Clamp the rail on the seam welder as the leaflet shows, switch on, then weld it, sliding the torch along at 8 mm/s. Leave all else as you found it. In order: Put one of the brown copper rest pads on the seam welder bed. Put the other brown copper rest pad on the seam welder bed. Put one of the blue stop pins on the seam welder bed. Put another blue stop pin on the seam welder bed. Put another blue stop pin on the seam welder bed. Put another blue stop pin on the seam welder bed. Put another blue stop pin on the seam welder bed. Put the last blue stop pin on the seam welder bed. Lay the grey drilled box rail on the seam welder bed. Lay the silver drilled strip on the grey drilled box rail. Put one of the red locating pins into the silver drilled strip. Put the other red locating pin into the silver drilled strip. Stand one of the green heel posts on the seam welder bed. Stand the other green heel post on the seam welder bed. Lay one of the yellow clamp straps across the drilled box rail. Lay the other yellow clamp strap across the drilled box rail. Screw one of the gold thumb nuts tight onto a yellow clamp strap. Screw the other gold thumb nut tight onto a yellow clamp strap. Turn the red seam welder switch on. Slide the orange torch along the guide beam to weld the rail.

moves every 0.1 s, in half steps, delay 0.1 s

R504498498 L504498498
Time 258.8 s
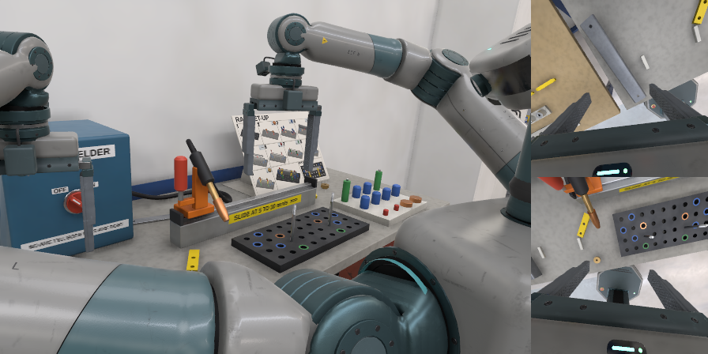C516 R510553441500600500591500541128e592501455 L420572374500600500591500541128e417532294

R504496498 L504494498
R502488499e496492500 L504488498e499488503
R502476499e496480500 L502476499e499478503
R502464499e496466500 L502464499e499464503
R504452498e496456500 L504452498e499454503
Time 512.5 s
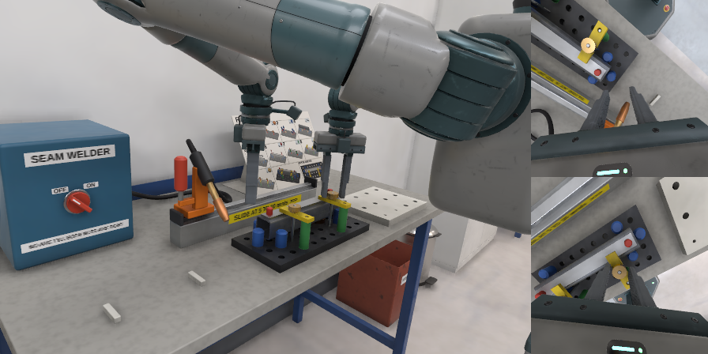C516 R551584497500600500595500530039e612506554 L496575456500600500499500400044e454475389

R502498499500358500500e497488499
R502498499500358500500
R501498497500356500500e496482500
R502500499502356499500
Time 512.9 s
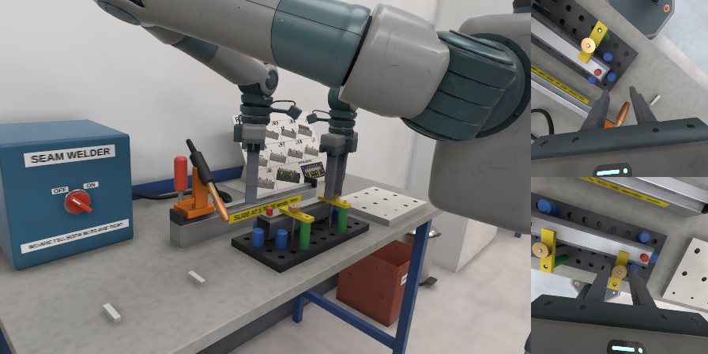C516 R551584497500600499544501590039e612504554 L496575456500600500499500400044e454475389

R502500499503356501500
R502498499501364502500
R502498499500402500500
R502498499500446500500
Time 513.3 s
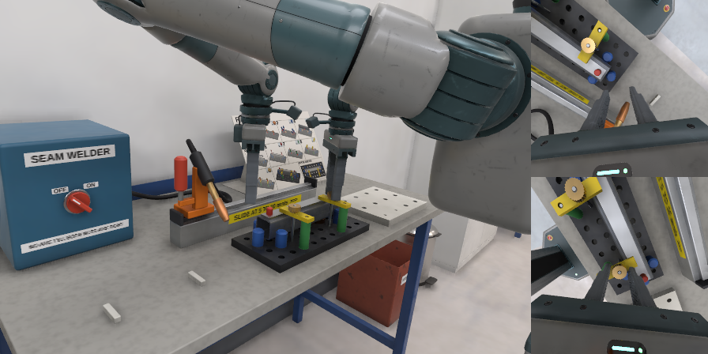C516 R551584497500600500474500597039e612503554 L496575456500600500499500400044e454475389

hold
hold
hold
hold
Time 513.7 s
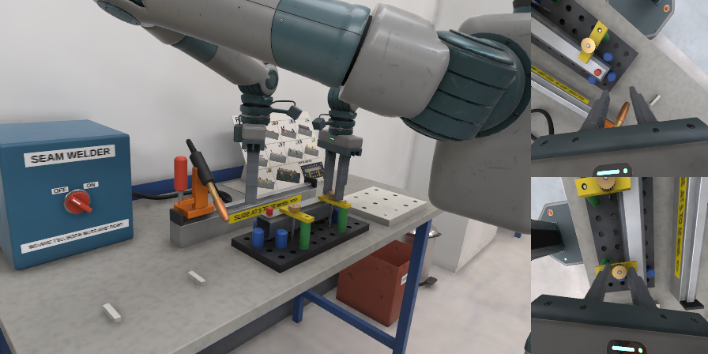C516 R551584497500600500452500588039e612503554 L496575456500600500499500400044e454475389

R502498499500500500461
hold
hold
hold
R501498497500524500500e497496499
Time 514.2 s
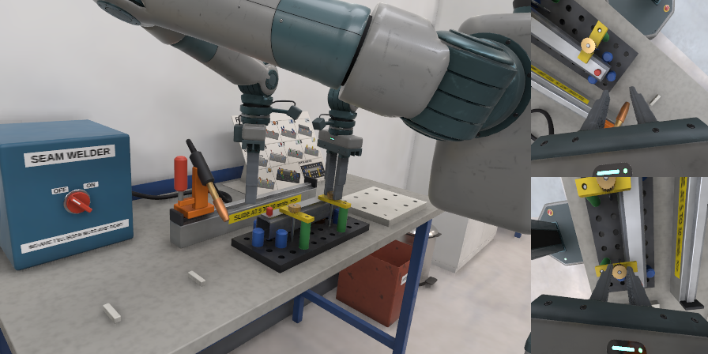C516 R551584497500600500452500588029e612503554 L496575456500600500499500400044e454475389

R501498497500568500500
R501498497500610500500
R501498497500634500500
R502498499500640500500e503512501
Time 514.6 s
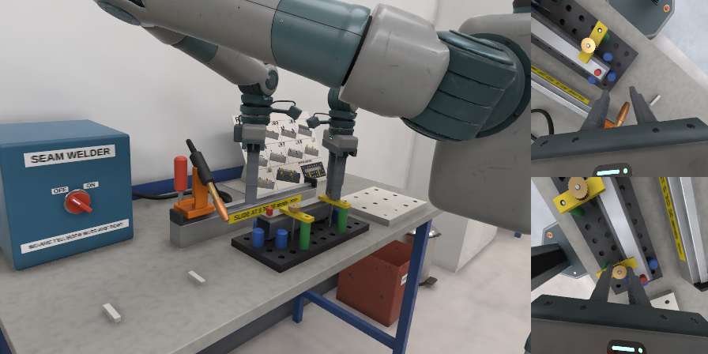C516 R551584497500600500489500599029e612503554 L496575456500600500499500400044e454475389

R502498499500642500500
R502498499500644500500
R502498499500644500500e503512501
R502498499500644500500
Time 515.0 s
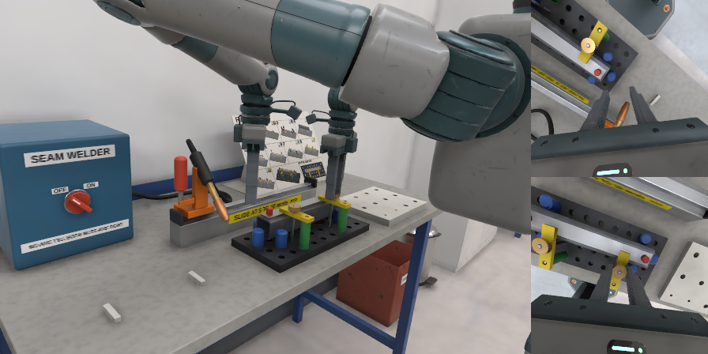C516 R551584497500600500572500569029e612506554 L496575456500600500499500400044e454475389

R502498499500644500500
R502498499500644500500
R502498499500644500500e503512501
R502498499500644500500
